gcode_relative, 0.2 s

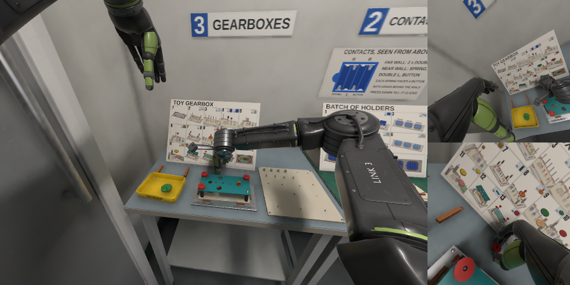R 561 -274 17, -2 -2 -100, 92 -39 -1, 16, tips 16 33 123, 24 64 125, 6 64 124, -10 40 60, -21 39 55. L 523 -82 390, -1 0 -100, -94 34 1, 96, tips 15 12 123, 21 -106 124, 4 -106 125, -13 -107 121, -28 -104 102. Base. Camera 105 -41 445, 79 -37 -50, -42 -91 0

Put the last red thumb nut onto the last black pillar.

T1 G91 G1 X-0.7 Y0.5 Z15.0 A0.0 B0.1 C2.0 S1.3
T1 M100 (ring) 0.1 -0.1 -0.9
T1 M100 (little) -0.6 0.1 -1.5
